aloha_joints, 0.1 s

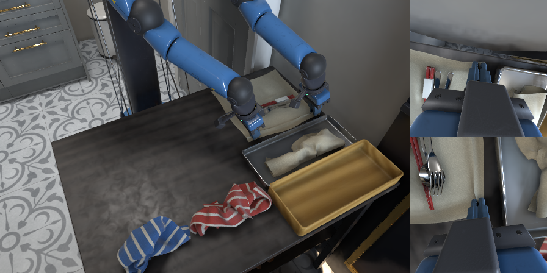R joints -25 39 33 19 -62 -66, 584 94 17, 4 34 -94, 99 -11 1, 4. L joints 5 34 43 -21 -73 84, 620 338 17, 5 34 -94, 99 -12 1, 7. Torso joints 704. Base. Camera 1058 -418 790, -54 36 -76, 56 83 -1
[0.088, 0.589, 0.744, -0.361, -1.270, 1.465, 0.07, -0.442, 0.682, 0.576, 0.332, -1.087, -1.146, 0.05, 0.704, 0.000, 0.000, 0.000]

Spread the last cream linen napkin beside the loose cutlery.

[0.088, 0.596, 0.718, -0.362, -1.257, 1.470, 0.09, -0.440, 0.689, 0.558, 0.335, -1.079, -1.151, 0.09, 0.703, 0.000, 0.000, 0.000]
